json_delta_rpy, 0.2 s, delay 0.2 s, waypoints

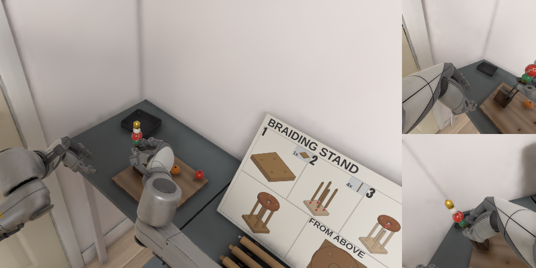R 648 46 134, 31 85 -42, 94 -33 4, 0, tips 17 44 134, 26 59 135, 7 59 135, -11 46 61. L 585 152 90, 46 -48 -75, -72 -70 0, 15, tips 15 -29 135, 17 -72 135, 7 -47 80, -11 -44 71. Base. Camera 128 -263 737, 72 20 -67, 35 -93 10

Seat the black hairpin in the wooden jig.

{"right": {"position": {"x": -0.7, "y": 1.1, "z": 26.0}, "rotation": {"roll": -0.1, "pitch": 0.1, "yaw": 0.0}, "thumb": {"thumb_x": 1.5, "thumb_y": 14.0, "thumb_z": -5.4}, "index": {"index_x": -1.6, "index_y": -7.5, "index_z": -2.8}, "middle": {"middle_x": -0.9, "middle_y": -6.2, "middle_z": -2.3}, "ring": {"ring_x": 0.0, "ring_y": 1.1, "ring_z": -0.2}}, "left": {"position": {"x": 0.1, "y": 0.1, "z": 0.2}, "thumb": {"thumb_x": 0.0, "thumb_y": -0.1, "thumb_z": 0.0}, "index": {"index_x": -0.2, "index_y": -0.4, "index_z": 0.0}, "middle": {"middle_x": -0.6, "middle_y": 0.3, "middle_z": 0.4}, "ring": {"ring_x": 0.1, "ring_y": 0.4, "ring_z": 0.4}}, "base": {"forward": 0.1, "left": -0.4, "turn_left": 0.1}}
